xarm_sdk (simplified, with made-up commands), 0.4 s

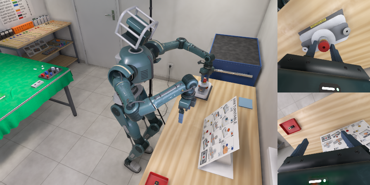R 487 -252 316, 0 0 -100, 0 100 0, 110. L 444 417 124, -1 1 -100, 58 81 0, 44. Base. Camera 669 -992 1037, -42 67 -61, 86 51 -3
right.set_servo_cartesian([486.9, -251.5, 316.4, 180.0, 0.0, -180.0])
right.set_gripper_position(850)
left.set_servo_cartesian([444.4, 416.6, 124.2, -180.0, -0.6, 144.3])
left.set_gripper_position(336)
base.move(0.0, 0.0, 0.0)

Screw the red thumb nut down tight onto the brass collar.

right.set_servo_cartesian([486.9, -251.6, 316.5, 180.0, 0.0, -180.0])
left.set_servo_cartesian([444.7, 416.5, 124.5, -180.7, -0.3, 195.9])
base.move(0.0, -0.1, 0.0)
